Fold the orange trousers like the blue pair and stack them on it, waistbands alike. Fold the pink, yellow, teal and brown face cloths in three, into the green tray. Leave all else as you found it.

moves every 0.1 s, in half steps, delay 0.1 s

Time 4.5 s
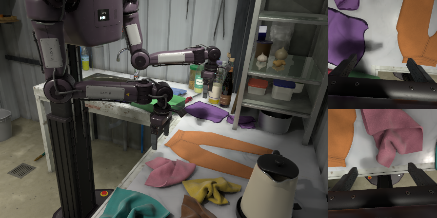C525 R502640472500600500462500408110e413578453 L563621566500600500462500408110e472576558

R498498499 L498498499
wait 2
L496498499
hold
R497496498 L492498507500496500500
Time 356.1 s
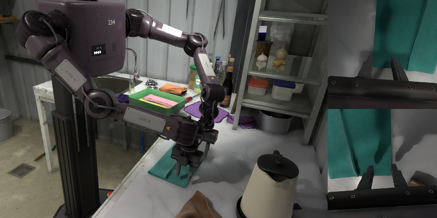C525 R527664446494600503589507456037e453582438 L548663487494600503411493545038e536553545

R508504493503502502500 L508506496502502504500
R508506493502500504500 L506506495503500502500
R502504494 L505504496503500502500
hold
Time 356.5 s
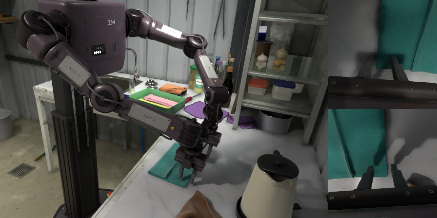C525 R529665445490599505589511455037e458577439 L550665486491599505411490545038e535554540

R496498499
hold
hold
hold
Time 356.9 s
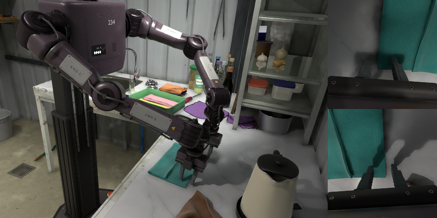C525 R529666445491599504589510455037e458577439 L550665486490599505412489545038e535554540

hold
R494496501
hold
R493496499
hold
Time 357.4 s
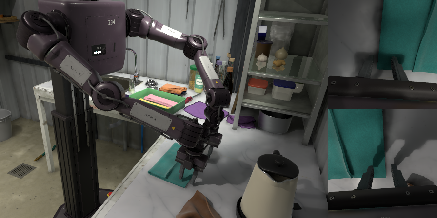C525 R529665445491599504589510455037e457577439 L550665486490599505412489545038e535554540

hold
R494504501 L497506500
R496510502 L497512500
R497512500 L497514500
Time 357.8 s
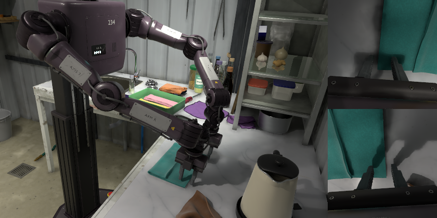C525 R529667445491599505589511455037e458577439 L550667486490599505412489545038e535555540

R496510499 L498510499
L497506500
R494500501 L496502499
hold
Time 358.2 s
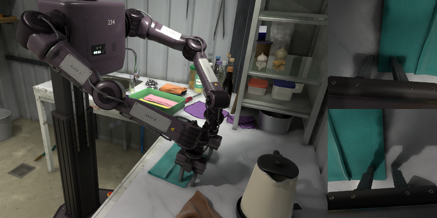C525 R529668445491599504589510455037e458577440 L550668486491599505411490545038e534556539

hold
R494500501500500500497 L496502499500500500497
hold
L494502501
hold
R493500502502502501497 L494502501500500503497
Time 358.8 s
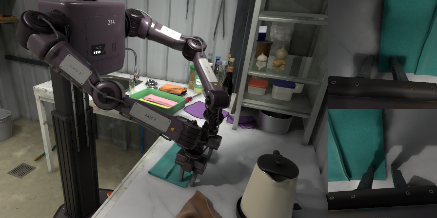C525 R529668445491600504589510455034e458577440 L550668486491600505411490545034e535556539

hold
R494500501500500500497 L494502501500500500497
hold
R494500501500500500497 L496500502500500500497
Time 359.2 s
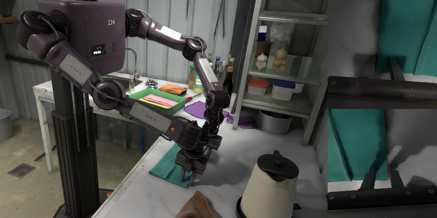C525 R529668445491599504589510455028e458577440 L550668486491600504411490545029e535556539

hold
R494500501500500500497 L496500502502500501497
hold
R494500501502500501497 L497500500500500500497
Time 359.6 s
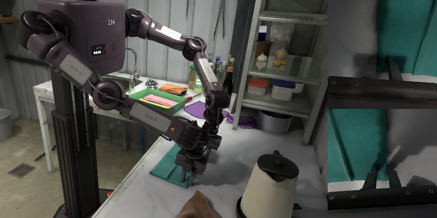C525 R529668445491599504588510455022e458577440 L550668486491599505411490545023e534556539

hold
R494500501500500500497 L497500500500500500497
hold
R494498501500500500497 L497500500500500500497
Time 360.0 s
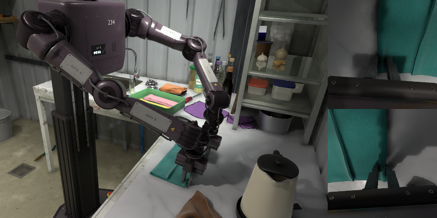C525 R529668445490599504588511455016e458576440 L550668486490599505411489545017e534556539

hold
R494500501501500498497 L498500499500500500497
hold
R496500499500500500497 L498500499500500497497
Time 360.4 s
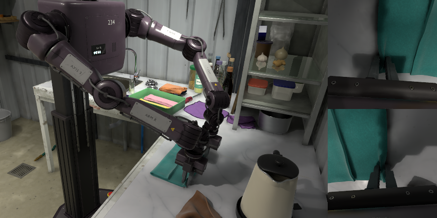C525 R529668445491599505588511455011e458577440 L550668486490599505412489545012e534556539

hold
L499500502500500500497
hold
hold
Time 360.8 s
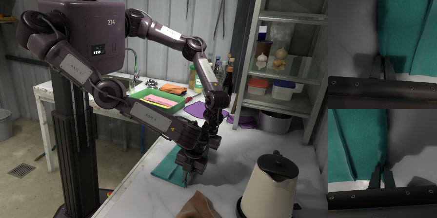C525 R529668445490599505588511455007e459576440 L550668486490599505412489545006e534556539

hold
R494500501
L496502502500500500507
R492500501498500499497
L495500504
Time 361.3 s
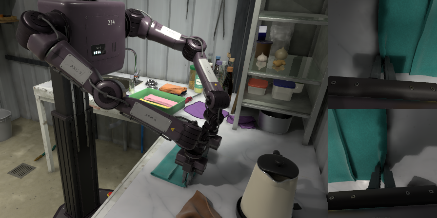C525 R529668445490599505588511455007e458577440 L550668486490599505412489545006e534556539

R492500501
R490498503 L493500502
R489500501 L493500502
R489500501 L492500504
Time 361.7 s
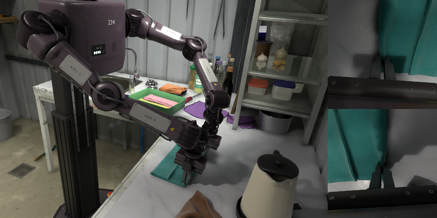C525 R528668445490599504588510454004e457578440 L549668486490599505412489546006e535556540

hold
R492500501500500500507 L493500502
R492500501 L493500502
R490498500 L493500502
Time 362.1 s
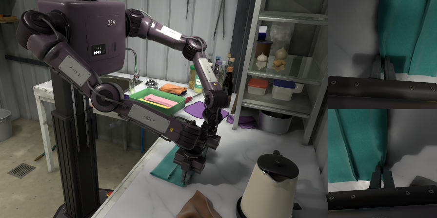C525 R527668446491599504588510454004e456579439 L549668487490599505412489545006e535556540

R489498501 L495500504
R490500503500500500507 L495500504
L493500502
R493498502 L492500504
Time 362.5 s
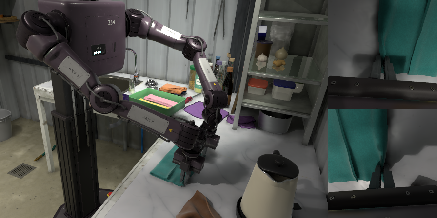C525 R527668446490599504588510454005e455580439 L548668487490599505412489545006e535556541

R492498501
R492498501 L495500504
hold
hold
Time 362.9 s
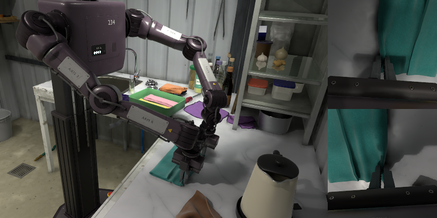C525 R526668446490599504588511454005e455580439 L547668487490599505412489545006e535556542

hold
R494482501498498496490 L496482502498498496490
R493464502496496492500 L495466504496496492500
R484456508494496488500 L488456506494498488500
